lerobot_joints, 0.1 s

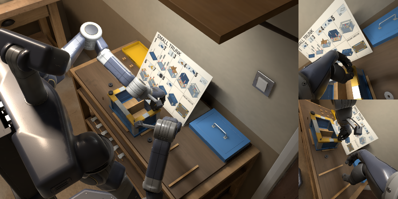R joints 51 38 -55 123 50 -99 -3, 412 -149 217, 0 0 -100, 77 63 0, 34, tips 15 22 124, 23 71 126, 7 72 125, -10 40 66, -21 39 59. L joints 18 91 -111 95 50 -72 101, 518 48 138, 0 0 -100, -99 -17 0, 19, tips 16 -28 125, 24 -62 126, 6 -62 125, -10 -40 66, -21 -39 60. Torso joints 651. Base. Camera -33 -646 1222, 38 53 -76, 81 -59 0
{"right_j1.pos": 51.5, "right_j2.pos": 38.3, "right_j3.pos": -55.4, "right_j4.pos": 122.9, "right_j5.pos": 49.9, "right_j6.pos": -98.9, "right_j7.pos": -2.8, "right_grip.pos": 35, "right_thumb_x.pos": 14.9, "right_thumb_y.pos": 22.4, "right_thumb_z.pos": 124.1, "right_index_x.pos": 23.5, "right_index_y.pos": 70.8, "right_index_z.pos": 125.7, "right_middle_x.pos": 6.8, "right_middle_y.pos": 71.6, "right_middle_z.pos": 125.4, "right_ring_x.pos": -9.9, "right_ring_y.pos": 40.2, "right_ring_z.pos": 65.8, "right_little_x.pos": -21.1, "right_little_y.pos": 39.3, "right_little_z.pos": 59.3, "left_j1.pos": 18.2, "left_j2.pos": 90.9, "left_j3.pos": -110.9, "left_j4.pos": 95.4, "left_j5.pos": 49.7, "left_j6.pos": -71.8, "left_j7.pos": 100.5, "left_grip.pos": 20, "left_thumb_x.pos": 15.8, "left_thumb_y.pos": -28.2, "left_thumb_z.pos": 124.6, "left_index_x.pos": 23.9, "left_index_y.pos": -62.0, "left_index_z.pos": 125.9, "left_middle_x.pos": 6.4, "left_middle_y.pos": -61.9, "left_middle_z.pos": 125.5, "left_ring_x.pos": -9.7, "left_ring_y.pos": -40.0, "left_ring_z.pos": 65.7, "left_little_x.pos": -21.2, "left_little_y.pos": -39.3, "left_little_z.pos": 59.6, "t1.pos": 651.2, "forward.pos": 0.0, "left.pos": 0.0, "turn_left.pos": 0.0}

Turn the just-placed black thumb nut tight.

{"right_j1.pos": 51.6, "right_j2.pos": 38.2, "right_j3.pos": -55.5, "right_j4.pos": 122.9, "right_j5.pos": 49.8, "right_j6.pos": -98.9, "right_j7.pos": -3.0, "right_grip.pos": 36, "right_thumb_x.pos": 15.0, "right_thumb_y.pos": 22.0, "right_thumb_z.pos": 124.9, "right_index_x.pos": 23.5, "right_index_y.pos": 70.8, "right_index_z.pos": 125.7, "right_middle_x.pos": 6.8, "right_middle_y.pos": 71.6, "right_middle_z.pos": 125.4, "right_ring_x.pos": -10.0, "right_ring_y.pos": 40.2, "right_ring_z.pos": 65.3, "right_little_x.pos": -21.7, "right_little_y.pos": 39.3, "right_little_z.pos": 58.6, "left_j1.pos": 25.4, "left_j2.pos": 92.9, "left_j3.pos": -113.4, "left_j4.pos": 98.2, "left_j5.pos": 49.3, "left_j6.pos": -53.7, "left_j7.pos": 80.9, "left_grip.pos": 2, "left_thumb_x.pos": 17.8, "left_thumb_y.pos": -53.2, "left_thumb_z.pos": 115.6, "left_index_x.pos": 21.9, "left_index_y.pos": -51.0, "left_index_z.pos": 120.9, "left_middle_x.pos": 5.4, "left_middle_y.pos": -52.9, "left_middle_z.pos": 120.5, "left_ring_x.pos": -9.7, "left_ring_y.pos": -40.0, "left_ring_z.pos": 62.7, "left_little_x.pos": -21.2, "left_little_y.pos": -39.3, "left_little_z.pos": 57.6, "t1.pos": 652.5, "forward.pos": 0.0, "left.pos": 0.1, "turn_left.pos": 0.0}
